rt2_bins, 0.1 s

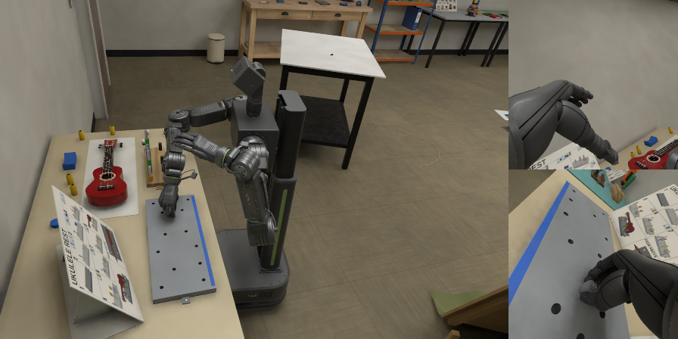R 385 280 860, 0 1 -100, 26 96 1, 12, tips 15 26 104, 20 52 106, 5 50 105, -9 36 47, -18 35 43. L 312 382 1233, 56 -64 -53, -66 4 -75, 81, tips 13 10 103, 18 -89 104, 3 -90 105, -11 -90 102, -24 -88 86. Base. Camera 307 1341 1844, -17 -79 -58, -99 14 9

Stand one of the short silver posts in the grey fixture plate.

0 128 128 129 128 128 128 210 128 128 128 128 128 128 128 129 128 128 128 128 128 128 128 128 128 128 128 128 128 0 128 128 128 128 128 128 128 128 128 128 128 128 128 128 128 128 128 128
